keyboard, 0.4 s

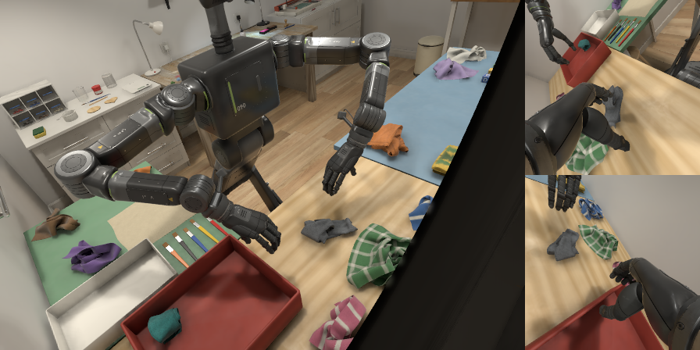R -116 651 506, 7 100 -1, 98 -7 -21, 60, tips 15 10 125, 21 85 126, 4 84 125, -13 85 122, -28 87 110. L 138 683 736, 5 100 3, 88 -6 47, 96, tips 15 8 124, 21 -103 125, 4 -102 125, -13 -102 122, -28 -100 104. Base. Camera 1619, -11 64 76, 99 17 0

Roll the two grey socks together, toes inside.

L> a16 f7 s24 e5 l1 thumb -1 2 -1 index 0 -2 -1 middle 0 -2 0 ring 1 -2 0 little 0 -2 0
